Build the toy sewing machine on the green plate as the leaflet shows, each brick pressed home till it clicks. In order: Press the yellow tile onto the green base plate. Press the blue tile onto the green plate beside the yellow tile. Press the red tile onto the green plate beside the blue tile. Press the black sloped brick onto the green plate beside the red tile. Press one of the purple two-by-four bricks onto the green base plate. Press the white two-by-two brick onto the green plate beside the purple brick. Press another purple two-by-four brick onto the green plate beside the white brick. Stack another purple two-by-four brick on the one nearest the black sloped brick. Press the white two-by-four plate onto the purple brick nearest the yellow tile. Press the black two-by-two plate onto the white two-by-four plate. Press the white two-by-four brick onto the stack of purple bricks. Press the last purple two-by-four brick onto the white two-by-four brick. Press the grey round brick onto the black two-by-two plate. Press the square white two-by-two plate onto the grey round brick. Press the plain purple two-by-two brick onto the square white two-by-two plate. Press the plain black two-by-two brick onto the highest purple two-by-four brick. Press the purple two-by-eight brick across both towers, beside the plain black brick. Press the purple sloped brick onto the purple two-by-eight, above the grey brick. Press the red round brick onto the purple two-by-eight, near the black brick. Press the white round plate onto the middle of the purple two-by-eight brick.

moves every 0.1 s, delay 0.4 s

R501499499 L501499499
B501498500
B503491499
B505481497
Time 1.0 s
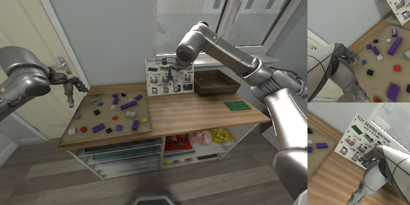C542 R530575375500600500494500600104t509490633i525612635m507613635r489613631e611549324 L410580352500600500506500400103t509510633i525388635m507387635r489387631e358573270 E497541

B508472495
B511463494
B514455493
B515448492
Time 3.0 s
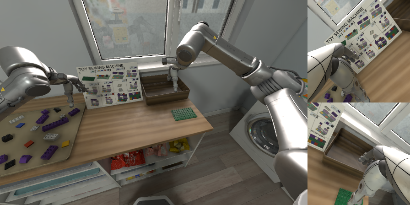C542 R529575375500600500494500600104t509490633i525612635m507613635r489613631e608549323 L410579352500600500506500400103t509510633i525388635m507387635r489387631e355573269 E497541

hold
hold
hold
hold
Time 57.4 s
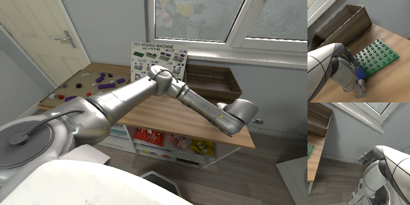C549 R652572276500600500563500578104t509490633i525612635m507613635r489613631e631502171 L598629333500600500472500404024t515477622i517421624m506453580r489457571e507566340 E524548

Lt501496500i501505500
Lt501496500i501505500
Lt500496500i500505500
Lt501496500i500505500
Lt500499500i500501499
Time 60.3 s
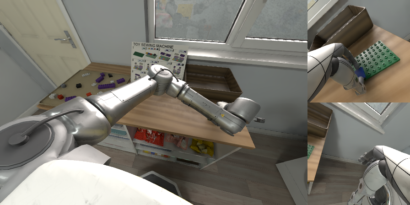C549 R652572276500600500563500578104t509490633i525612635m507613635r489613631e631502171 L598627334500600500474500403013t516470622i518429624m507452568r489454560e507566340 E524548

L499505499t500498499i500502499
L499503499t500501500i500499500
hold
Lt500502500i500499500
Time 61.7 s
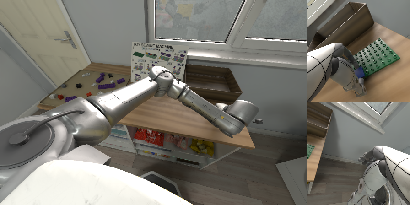C549 R652572276500600500563500578104t509490633i525612635m507613635r489613631e631502171 L598630334500600500476500403018t516473622i517426624m507452568r489454560e508567339 E524548

Lm500500506r500501507
L499499499t500499500i500502500m500500508r500501508
Lt501495500i501505500
Lt501492500i501508500
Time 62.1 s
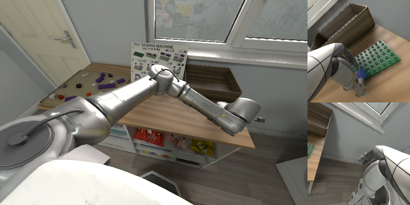C549 R652572276500600500563500578104t509490633i525612635m507613635r489613631e631502171 L598627334500600500476500403019t516473622i517425624m507453570r489455562e508565340 E524548

Lt502490500i501505500
Lt501496500i501505500m500500501
Li500502500
Lt500498500i500504499m500500499r500500499
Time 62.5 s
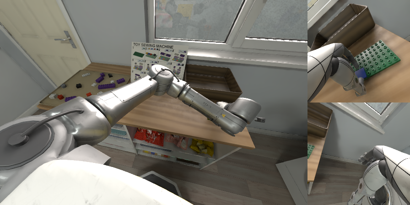C549 R652572276500600500563500578104t509490633i525612635m507613635r489613631e631502171 L598627334500600500476500403014t516471622i518428624m507453579r489456571e508565340 E524548

Lt500499500i500501500m500500501r500501500
Li500501500m500500501
Lt500497499i500504499m500500499r500500499
Lt500501500i500501500m500499500r500499500
Lt500497500i500503499m500500499r500499499
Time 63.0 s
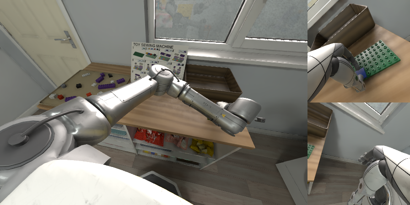C549 R652572276500600500563500578104t509490633i525612635m507613635r489613631e631502171 L598627334500600500476500403004t517464622i519434623m507453579r489456571e508565340 E524548

Lt500500501i500500501m500500501r500500501
Lt500499500i500502499
Lt500501500i500500501
L499501500t500501500
L499503500
L499505499
L499506499
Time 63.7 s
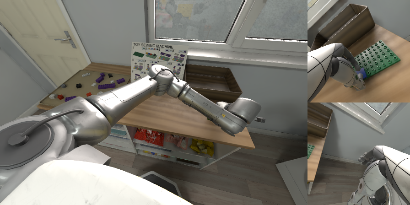C549 R652572276500600500563500578104t509490633i525612635m507613635r489613631e631502171 L598627334500600500476500403001t518462622i519437623m507453580r489457571e508565340 E524548

L499507500i500500499
L498509499
L498511499
L499513499
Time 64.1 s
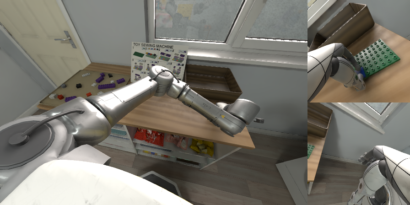C549 R652572276500600500563500578104t509490633i525612635m507613635r489613631e631502171 L598629334500600500476500403001t518463622i519436624m507453580r489457572e508566340 E524548

L499513499t500498500i500501501m500500499r500500499
Lt500495500i500504500m500500497r500500497
Lt500493500i500505500m500500496
Lt500495500r500500497
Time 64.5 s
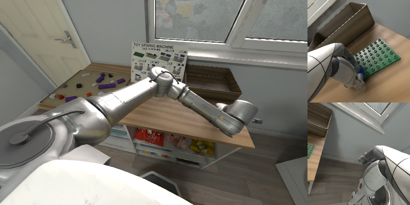C549 R652572276500600500563500578104t509490633i525612635m507613635r489613631e632502172 L599630335501600501476501403001t518463621i519437621m507453580r489457572e508568340 E524548

L498510499t500496501i500501501m500500497r500500497
L498504499t500497501m500500497r500500497
L499499499
L499496500t500498501i500500501m500500497r500499497e502494500
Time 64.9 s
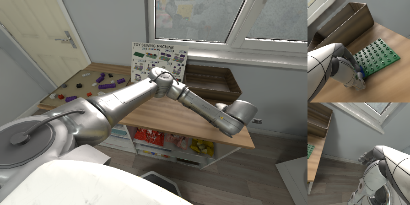C549 R653572276500600500563500578104t509490633i525612635m507613635r489613631e632503172 L599631335501600500476500403000t518459619i520442620m507453576r489456569e508568340 E524548

L498494499t500499501
L498486499t499505501i499495502m499500500r501500500
L496480500500499500500t497514502i497485503m500500502r500501505
L482479505500498500500t497520501i497480502m500500508r500501506
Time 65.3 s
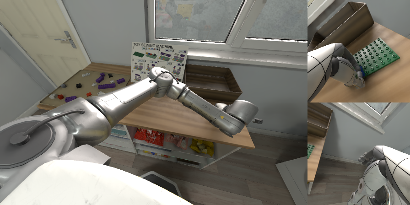C549 R652572276500600500563500578104t509490633i525612635m507613635r489613631e632502171 L598630334500600500476500403000t519457620i520443620m507453573r489456566e508568339 E524548

L466482510500496500500t497517501i498484501r500500506
L453487514500494500500e466494521
L448492516500493501500e462494521
L446496517500493501500t500501500
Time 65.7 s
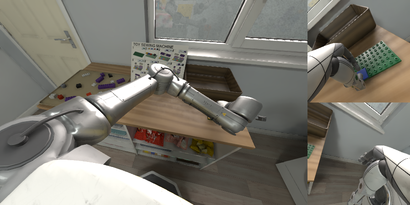C549 R652572276500600500563500578104t509490633i525612635m507613635r489613631e631502171 L597625334500600500477500403006t517465622i518432623m507453573r489457567e508564340 E524548

L446497517500493501500m500500501e456498518
L445497517499492501500e459484516
L445496517499492501500e458482514
L445496517500492501500e454486512
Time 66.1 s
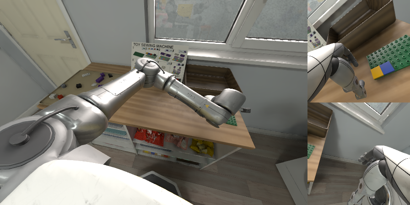C549 R652572276500600500563500578104t509490633i525612635m507613635r489613631e632502171 L578620340501600500485500401025t515478622i517421624m507453580r490456571e494562348 E524548

L445497517500493501500
L445496518500493501500
L445496518499492501500
L446496517499492501500e452493500
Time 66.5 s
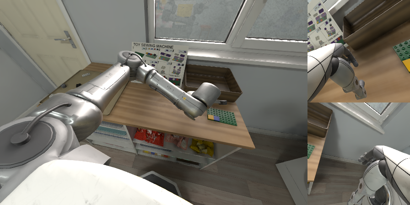C549 R652572276500600500563500578104t509490633i525612635m507613635r489613631e631502171 L556619347501600500496500400025t515478622i517421624m507453580r490456571e475557356 E524548

Re502502502 L446496517500492501500e451490498
L446496517500493501500e451490495
L446497517500493501500e450491492
L446495517500492500500
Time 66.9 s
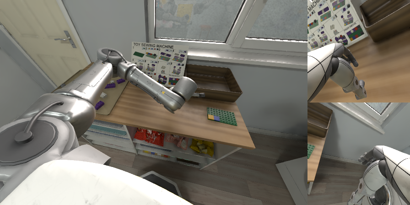C549 R652572276500600500563500578104t509490633i525612635m507613635r489613631e632502171 L534617355500600499506499400025t515478622i517421624m507453580r490456571e454556358 E524548

L446496516500492500500
L446495515500493501500
L446496515500493501500e452486480
L446496514500493500500e455485476
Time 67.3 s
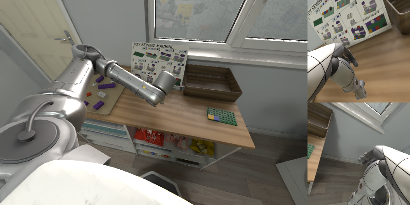C549 R653572276500600500563500578104t509490633i525612635m507613635r489613631e632502171 L512616362500600500517500401025t515478622i517421624m507453580r490456571e433551356 E524548

L446496513500492500500
L445496512500492500500
L445496511500493501500
L445496510500493501500
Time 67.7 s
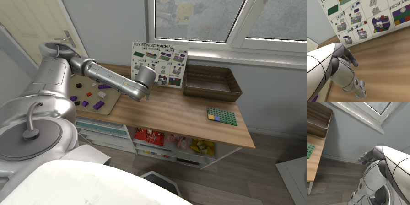C549 R653572276500600500563500578104t509490633i525612635m507613635r489613631e632502171 L489614369500600499527499404025t515478622i517421624m507453580r490456571e411547349 E524548

L445496509500492500500
L445496509500492500500
L445495508501493501500
L445496507501493501500
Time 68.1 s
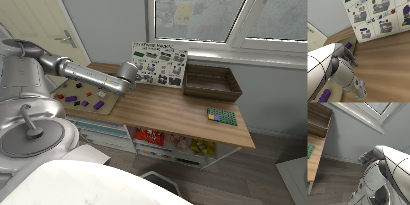C549 R653571276500600500563500578104t509490633i525612635m507613635r489613631e632502171 L467612374500600499537499407025t515478622i517421624m507453580r490456571e393540336 E524548

L444496506500493500500
L444496505500492500500
L444496504500492500500
L445497504500493500500
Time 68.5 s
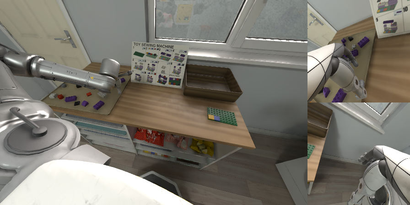C549 R653571276500600500563500578104t509490633i525612635m507613635r489613631e632502171 L444611378499600499547500412025t515478622i517421624m507453580r490456571e380533322 E524548

L445496504500493500500
L446496504500494501500
L447496503501495501500
L452497503
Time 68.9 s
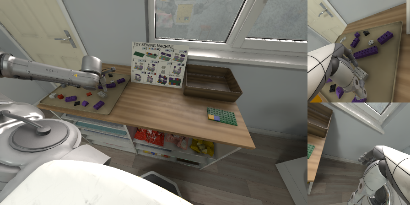C549 R653571276500600500563500578104t509490633i525612635m507613635r489613631e632502171 L420610380500600499557499418025t515478622i517421624m507453580r490456571e372525307 E524548

L458499502
L466501502
L473502502
L483504501
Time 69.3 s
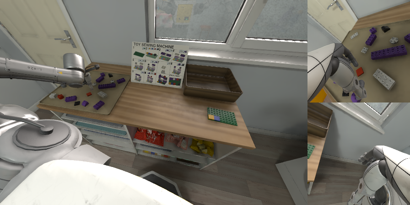C549 R653571276500600500563500578104t509490633i525612635m507613635r489613631e632502171 L398609382500600499563499422025t515478622i517421624m507453580r490456571e369519297 E524548

L490505500
hold
hold
hold
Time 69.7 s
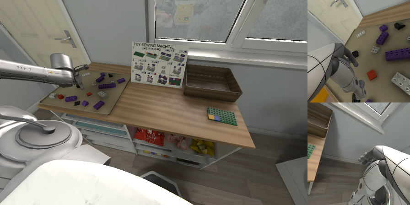C549 R653571276500600500563500578104t509490633i525612635m507613635r489613631e633502171 L384610384500600499563499422025t515478622i517421624m507453580r490456571e369516292 E524548

hold
hold
L501499499
L502499498
hold
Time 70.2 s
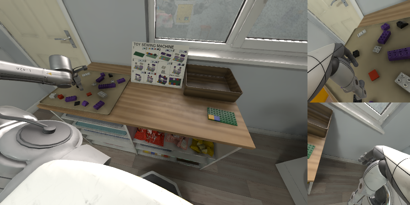C549 R653571276500600500563500578104t509490633i525612635m507613635r489613631e633502171 L383611384499600499563500422025t515478622i517421624m507453580r490456571e369516292 E524548

L500499499
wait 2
L500506502
L501515506
L502526511500500499500
L501532513501500499500
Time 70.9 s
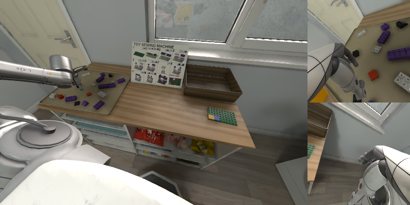C549 R653571276500600500563500578104t509490633i525612635m507613635r489613631e633502171 L383611384499600499563500422025t515478622i517421624m507453580r490456571e369516292 E524548

L501533509
L501529504
L501521501
L500514499
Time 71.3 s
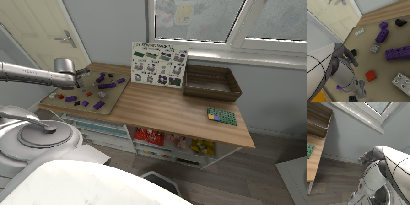C549 R653571276500600500563500578104t509490633i525612635m507613635r489613631e633502172 L384617387500600499563499422025t515478622i517421624m507453580r490456571e369520297 E524548

L500506499
hold
L500499499
Lt500498500i500502500
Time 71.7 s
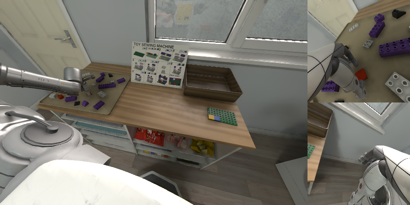C549 R653571276500600500563500578104t509490633i525612635m507613635r489613631e633502171 L384629389500600499563499422025t515478622i517421624m507453580r490456571e370526303 E524548

Lt501495500i501505500
hold
Lt501495500i501505500
Lt501496500i500505500
Lt501496500i500505500
Lt501496500i500505500
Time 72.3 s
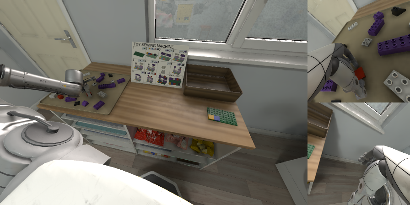C549 R653571276500600500563500578104t509490633i525612635m507613635r489613631e632502171 L384631389500600500563500422022t515476622i517423624m507453580r490456571e370527304 E524548

Lt500498500i500502499m500500499
Lt500496499i501504498m500500497r500500498
Lt500496499m500500496r500500497
Lt500494499i501505499r500500497
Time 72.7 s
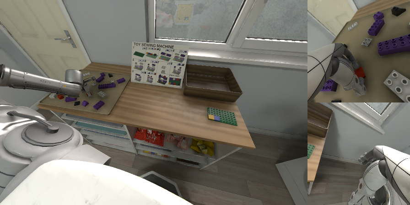C549 R653571276500600500563500578104t509490633i525612635m507613635r489613631e633502171 L384631389500600500563500422014t516471622i518428624m507453580r490456571e370527304 E524548

Lt500494499m500500497r500500497
Lt500494499m500500497r500500497
Lt500495498
Lt500495498m500499498r499499498
hold
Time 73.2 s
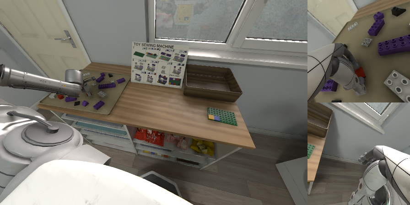C549 R653571276500600500563500578104t509490633i525612635m507613635r489613631e633502171 L384631389500600500563500422013t516471622i518429623m507453577r490456569e370527304 E524548

hold
L500491499
L503481499500501500500
L516473501500502500500t500494499i500506498m500500499r500500499
